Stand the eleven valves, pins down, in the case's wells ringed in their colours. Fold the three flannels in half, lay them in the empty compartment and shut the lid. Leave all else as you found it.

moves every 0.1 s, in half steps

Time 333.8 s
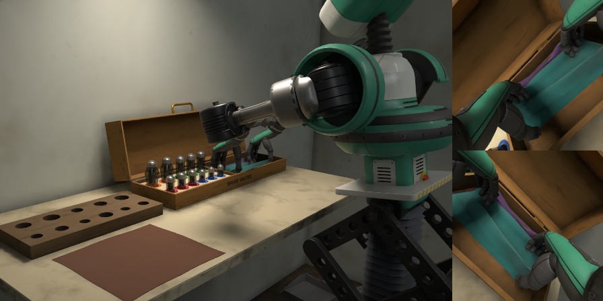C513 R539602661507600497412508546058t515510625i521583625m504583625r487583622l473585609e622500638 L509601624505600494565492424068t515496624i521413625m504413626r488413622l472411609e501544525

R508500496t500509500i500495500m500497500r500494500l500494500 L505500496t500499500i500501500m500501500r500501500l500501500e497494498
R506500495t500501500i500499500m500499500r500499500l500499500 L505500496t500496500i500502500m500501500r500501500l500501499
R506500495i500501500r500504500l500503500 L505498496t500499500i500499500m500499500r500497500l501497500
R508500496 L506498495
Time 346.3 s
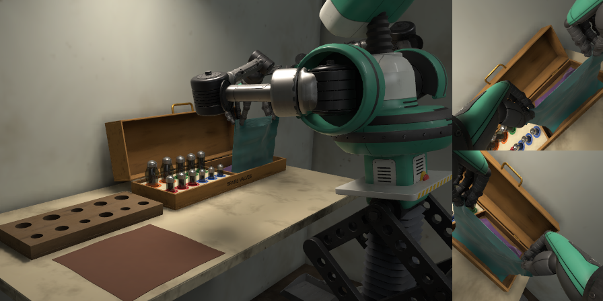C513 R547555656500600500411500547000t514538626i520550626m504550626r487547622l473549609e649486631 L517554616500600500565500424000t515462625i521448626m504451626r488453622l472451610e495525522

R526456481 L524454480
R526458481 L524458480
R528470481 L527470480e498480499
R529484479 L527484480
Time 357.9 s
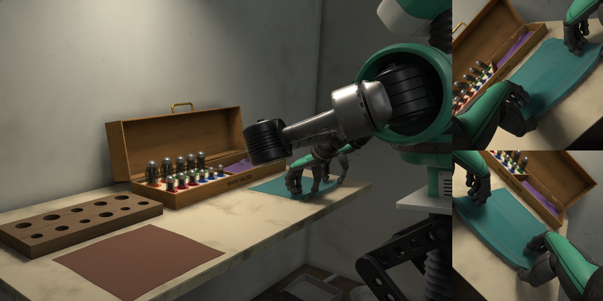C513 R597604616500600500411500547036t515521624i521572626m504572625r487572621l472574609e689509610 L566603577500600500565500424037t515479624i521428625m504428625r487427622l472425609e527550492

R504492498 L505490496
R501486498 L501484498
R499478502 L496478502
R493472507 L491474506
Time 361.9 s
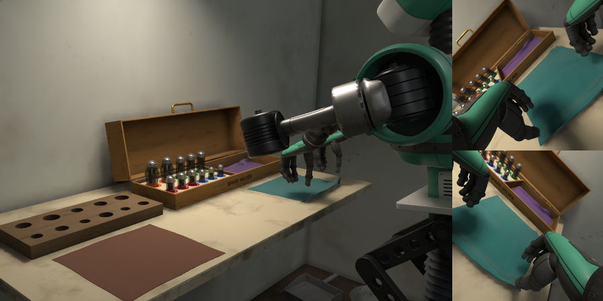C513 R590595622499600500412499547036t513504625i521556626m504556626r487557622l472558609e684502610 L560595582500600500565500424037t513496624i521444625m504444625r488444622l473442609e525545493

R481516513502506501500 L480516515502494501500
R476518517502506501500 L477516518502494501500
R476518517502506501500 L477518518502494501500
R478516517500506503500 L478518517502494501500
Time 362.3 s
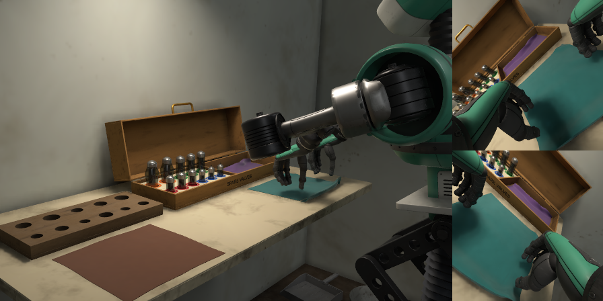C513 R586599625499600501414499551036t513504625i521556626m504556625r487557622l472558609e677503613 L556598585499600501568501427037t513496624i521444625m504444625r488444622l473442609e526547494

R482516514500506503500 L480518515503494502500
R485516511500506503500 L484516513503494502500
R489512509 L489514509
R494510505 L494510505
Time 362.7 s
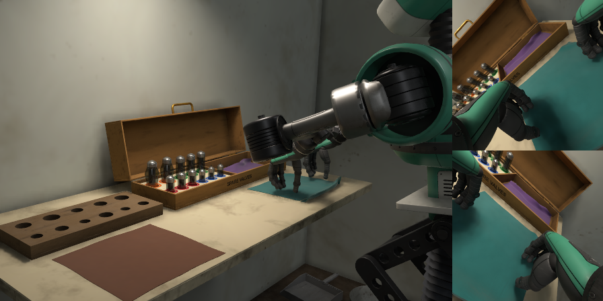C513 R582603628498600501416497554036t513504625i521556626m504556625r487557622l472558609e673506614 L552602588498600502571503430037t513496624i521444625m504444625r488444622l473442609e527548495

R496508502 L496508502e500496503
R500510500e487498501 L499508502
R499510502e484494501 L499510502
R499510502e487496501 L500512500
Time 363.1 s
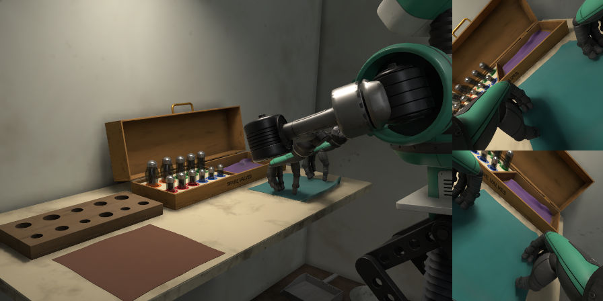C513 R582605628497600501416497554036t513504625i521556626m504556625r487557622l472558609e671505614 L551604589498600502571503430037t513496624i521444625m504444625r488444622l473442609e528548495

R499510502 L497510500
R500508500 L500508500
R500504500 L500504500t500499500
hold
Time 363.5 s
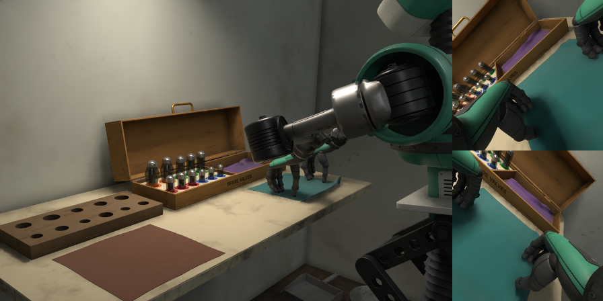C513 R582606628497600502416497554037t513504624i521556626m504555625r487557622l472558609e670505614 L551605589498600502571503430037t512496624i521444625m504444625r488444622l473442609e528549496

hold
R500504500500500497500 L497504500498500499500
L497504500497500498500
R500504500500500497500
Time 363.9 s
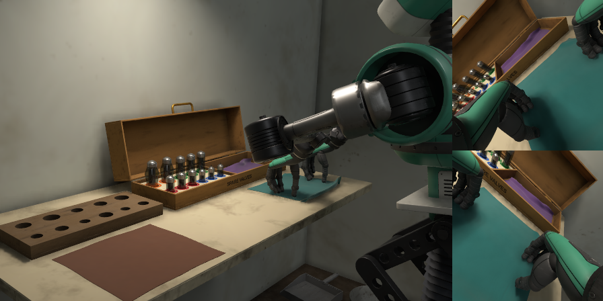C513 R581606628498600501416498554037t513504624i521556626m504555625r487557622l472558609e669505614 L551605589499600501571502430037t513496624i521444625m504444625r488444622l473442609e528549496

R502504501498500499500
hold
hold
Lt502485500
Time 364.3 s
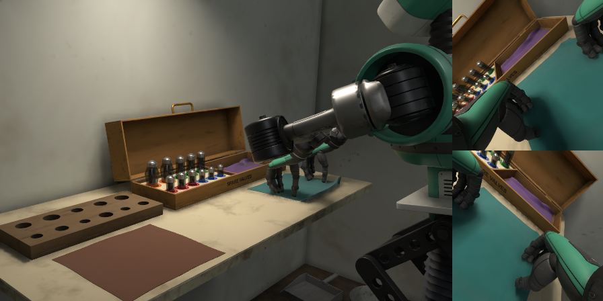C513 R581606629499600501416498554036t513504624i521556626m504555625r487557622l472558609e668504614 L551605589499600501571501430037t513496624i521445625m504445625r488444622l473442609e528549496

Lt503475500
hold
hold
L496506502
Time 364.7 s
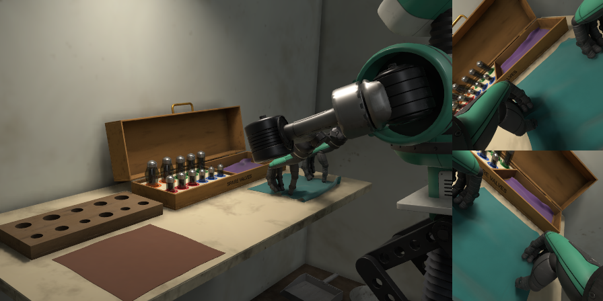C513 R581606628499600501416498554036t513504624i521556626m504555625r487557622l472558609e668505614 L551605589500600501571501430021t514480625i521444625m504444625r488444622l473442609e528548496

hold
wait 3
Rt503522500
Rt503525500
hold
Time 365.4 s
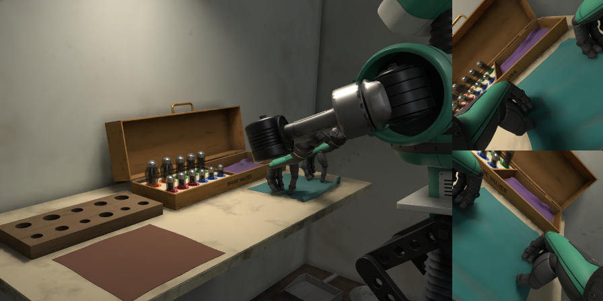C513 R582606628499600501416499554028t514513625i521557626m504555625r487557622l472558609e668504614 L551605589500600501571501430020t514479625i521444625m504444625r488444622l473442609e528548496

R499504502
hold
hold
hold
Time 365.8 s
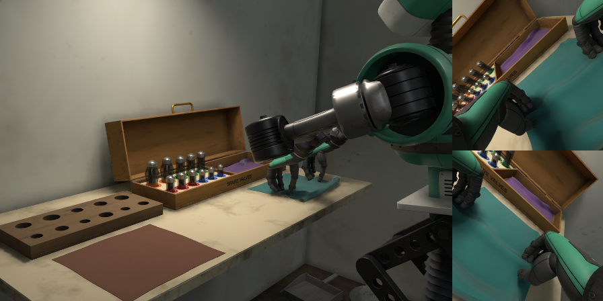C513 R582606628499600501416499554020t514521626i521556626m504555625r487557622l472558609e668504614 L551605589500600501571501430019t514478625i521444625m504444625r488444622l473442609e528548496

hold
hold
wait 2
Lt503484499
Lt503482499
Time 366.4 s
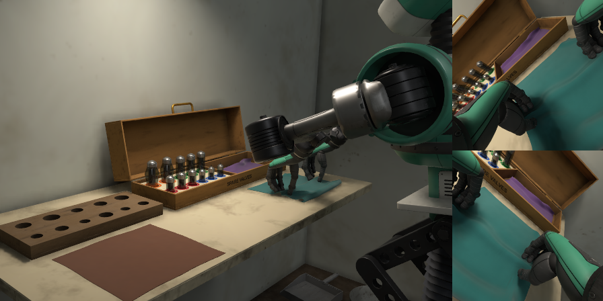C513 R582606628499600501416499554019t514522625i521556626m504555625r487557622l472558609e668504614 L551605589500600501571501430018t514477625i521444625m504444625r488444622l473442609e528548496

Lt503480498
hold
hold
Lt502493498
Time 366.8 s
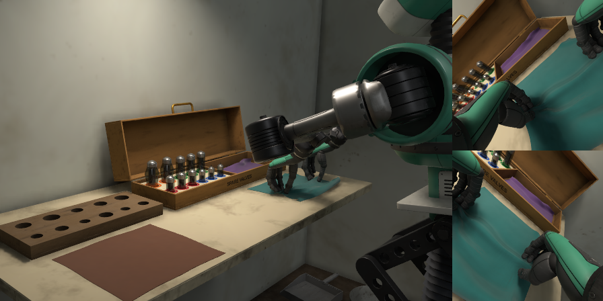C513 R582606628499600501416499554018t515522625i521556626m504555625r487557622l472558609e668504614 L551605589499600501571501430003t516462625i521444625m504444625r488444622l473442609e528549496

Lt502493498
Lt501494498
Lt501495499
Lt501496499
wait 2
Rt502511499
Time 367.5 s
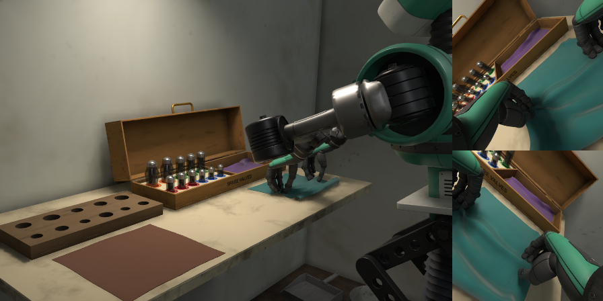C513 R582606628499600501416499554018t515522625i521556626m504555625r487557622l472558609e668504614 L551605589499600501571501430002t516461624i521444625m504444625r488444622l473442609e528549496

Rt503520498
hold
hold
Rt501509498
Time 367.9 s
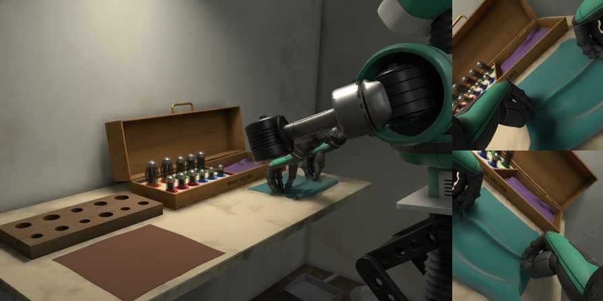C513 R582606628499600501416499554003t517538625i521556626m504555625r487557622l472558609e668504614 L551605589499600501571501430002t516461624i521444625m504444625r488444622l473442609e528549496

hold
hold
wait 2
Rt498501500i500496499m500497500r501496500l500497500 Lt499500500i500502500m500503500r500503500l500502500
Rt498503500i500493499m500495500r500494500l500495500 L497504500i500505500m500505500r500505500l500504500
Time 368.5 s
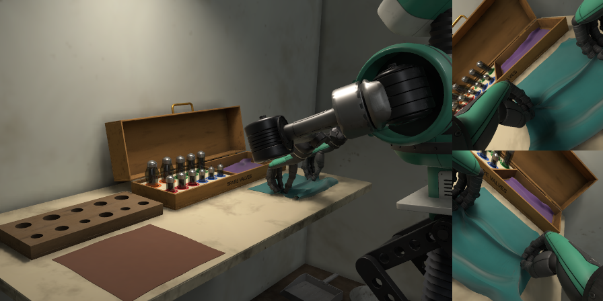C513 R581606628499600501416498554001t517540624i521556626m504555625r487556622l472558609e668504614 L551605589499600501571501430002t516461625i521444625m504445625r488444622l473442609e528549496

Rt498504500m500495500r500494500l500495500 Lr500506500
Rt499505500i500493499m500494500r500494500l501494500 Li500506500m500506500r500506500l500504500
Rt499503499i500497499m500496499l501495500 Li500506499m500506500r500505500l500504500
Rt500511497i500493498 Lt499496499i500503499m500502499l500505500
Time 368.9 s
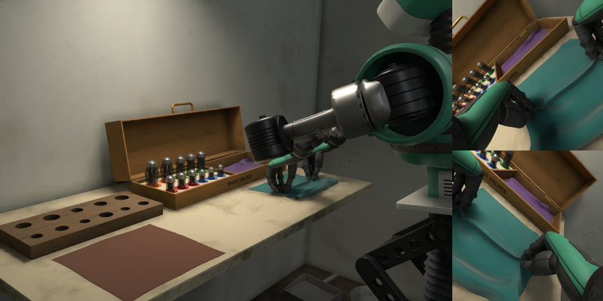C513 R581605629498600501416498554000t516538626i521553626m504552627r487549622l472551610e668504614 L551605590499600501571502430001t516464625i521448626m504448627r488451622l472446609e528548496

Rt501518494i499490497m501494497 Lt500489497i499505498m500503498
Rt501523491i499488495m501493496 Lt501481494i499508497m500505497
Lt501477492i499509496m500506497
hold
R501504498 L501504498i498510496m501506497
